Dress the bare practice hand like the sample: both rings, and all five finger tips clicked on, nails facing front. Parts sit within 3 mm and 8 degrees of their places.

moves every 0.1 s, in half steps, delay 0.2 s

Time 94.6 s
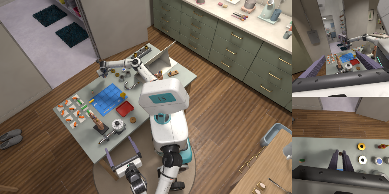C556 R372864566477591533582500558017e459789526 L437764358455521587589501546128e483821275

R503404439499470498500 L481518471474480475495
R502410425500462500500 L482518468475476473500
R503418416499456498500 L483518466476474470496
R504426407499452498500e522484507 L485520465474470471500
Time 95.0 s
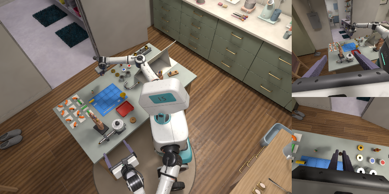C556 R373844554471591529569500572017e466784530 L433768352451546574582496557114e485804269

R504430401497450499500e517484505 L486520462472466470494
R505436396497448499500e509486501 L489518459474464469500e475432513
R505442392497446499500 L491518458474462469495e493424511
R506444387499444498500 L492520456471460468500e498424511
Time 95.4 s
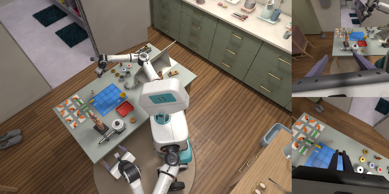C556 R374827534463591516539500592017e472781532 L430772344450570551565491576104e479790270

R507448387499444498500 L494520455474460469495e499428515
R507452385497444499500 L494518460478462474500e503440514
R509454384498442501500 L495518463479466478495e503450514
R510456383500442500500 L496518465480468480500e507450514
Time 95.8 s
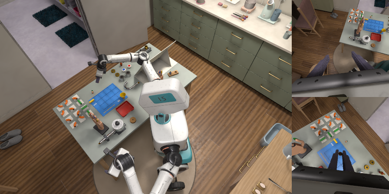C556 R375816510460592500499499600017e471778531 L428776335458588522538495593094e478774273

R510460383499442498500 L496518465482470481495e515452512
R512462381497442499500 L496518461483468483500e519450512
R512464381498440501500 L495522457483464483495e518452515
R514468382498440501500 L491528452483460487500e513464512
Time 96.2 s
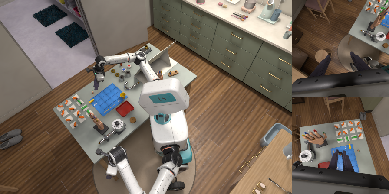C556 R377806484464592483456500590017e466773527 L427780327470595500514505599084e479763276

R512472383499440498500 L485536448486456492497e509480507
R514476386499442498500 L480542450492460501500e519492495
R513482395498446501500 L476542453498466511496e531502485
R511488415498458501500 L474538463506476523500e539522473
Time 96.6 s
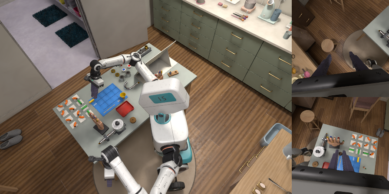C556 R380800459476592469421500562017e456767519 L425787316481596482484515598076e482755279

R509496437498468501500 L473536472510484528500
R506500459500480500500 L475530479510492528500
R503502480500490500500 L480522486509496524500
R502502493 L488510496507498514500
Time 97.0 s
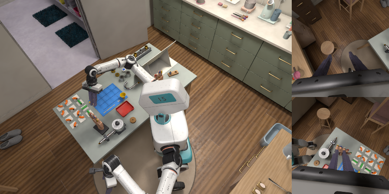C556 R383798442486592463407500536017e448764510 L419795309468593482466507594072e490759274

R500502500498498501500 L496502499504500505497
L499500503500500500497
L500500500498500501497
hold
